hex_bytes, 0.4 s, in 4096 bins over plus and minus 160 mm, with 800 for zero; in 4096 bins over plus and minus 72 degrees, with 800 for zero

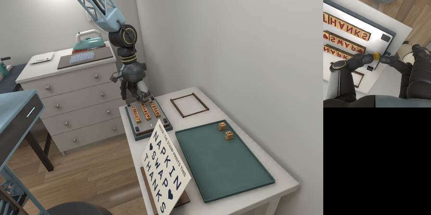R -151 461 745, 7 99 -8, -62 10 78, 14, tips 0 -22 159, 30 101 173, 0 15 159, -30 100 174. Base. Camera 502, -7 57 82, 99 12 0

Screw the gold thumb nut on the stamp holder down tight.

7FB80B8017DF898D96FFF8008008008007CB8178008008008007BD81D800800800
